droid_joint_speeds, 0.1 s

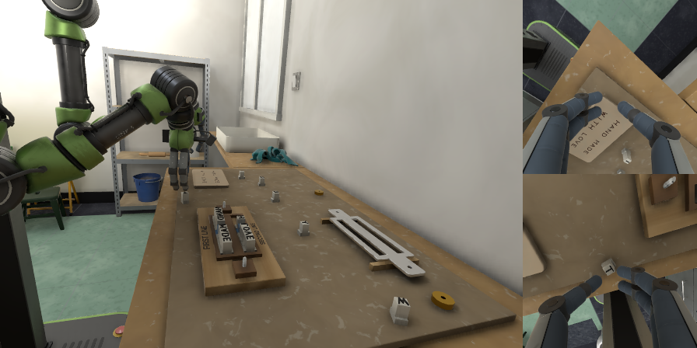R joints -24 -6 130 30 -99 137, 370 -38 867, -1 -5 -100, -20 -98 5, 21, tips 0 -20 145, 12 18 147, -12 18 147. L joints 6 -9 138 -17 -92 -158, 407 289 896, 0 -1 -100, 83 56 0, 21, tips 0 20 146, 12 -19 147, -12 -18 147. Torso joints 569. Base. Camera 380 -706 1080, 28 92 -27, 96 -27 7

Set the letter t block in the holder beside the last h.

[0.04, -0.04, -0.11, 0.05, 0.07, -0.16, 0.83, 0.000, 0.000, 0.000, 0.000, 0.000, 0.000, 0.000, 0.000, 0.000, 0.00, 0.00, 0.00, 0.00, 0.00, 0.00, 0.83, 0.000, 0.000, 0.000, 0.000, 0.000, 0.000, 0.000, 0.000, 0.000, 0.000, 0.000, 0.000, 0.00]
